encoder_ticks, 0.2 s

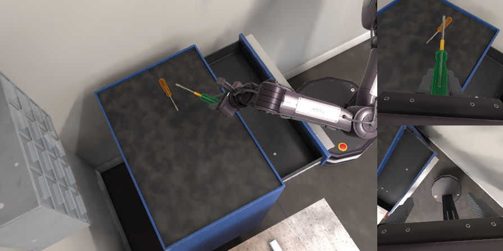R joints 152 -13 -121 66 -84 72 154, 438 74 1329, 0 0 -100, 0 -100 0, 110. L joints 3 67 18 92 -72 -12 -111, 544 499 1070, 63 -13 -77, -21 -98 -1, 27. Torso joints 802. Camera 357 1025 2159, 21 -35 -91, -94 -31 -10
3775,1897,668,2796,1089,2872,3800,110,2084,2815,2251,3099,1234,1913,787,27,802

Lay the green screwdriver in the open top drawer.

3775,1897,669,2796,1090,2871,3800,110,2012,2838,2299,3134,1227,1992,750,0,802
